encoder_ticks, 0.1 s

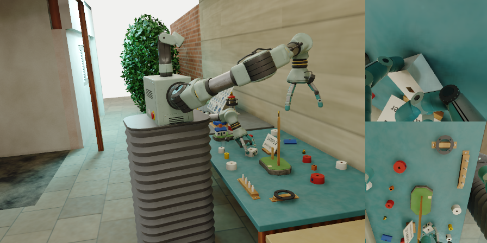R joints 129 57 -114 90 -113 124 25, 473 -400 390, 0 0 -100, -78 63 0, 142, tips 0 -82 147, 71 41 147, -71 41 147. L joints 39 33 -52 100 -150 84 147, 519 100 23, 26 -41 -87, -46 74 -48, 58, tips 0 -26 103, 38 -19 148, -38 -19 148. Torso joints 416. Base. Camera -346 -1420 643, 29 93 -23, 95 -31 -7
3515,2701,755,3069,757,3463,2333,142,0,-82,147,71,41,147,-71,41,147,2495,2420,1451,3185,344,3002,3718,58,0,-26,103,38,-19,148,-38,-19,148,416,0,0,2048

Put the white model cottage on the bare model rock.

3516,2702,755,3070,757,3463,2333,142,0,-82,147,71,41,147,-71,41,147,2550,2439,1453,3242,358,3075,3733,43,0,-26,103,24,-15,146,-24,-15,146,416,0,0,2048
